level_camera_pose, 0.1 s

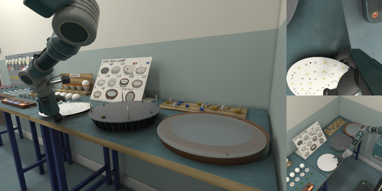R -378 198 741, -2 37 93, 0 93 -37, 59, tips 15 10 124, 24 85 125, 6 83 125, -10 40 66, -22 39 60. Base. Camera 249, -1 21 98, 100 5 0
R405550435498537593500593463059t500500500i500500500m500500500r500500500l500500500 B500500500

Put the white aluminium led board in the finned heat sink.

R405549435498531595500595469061m500503500r500500501l501500499
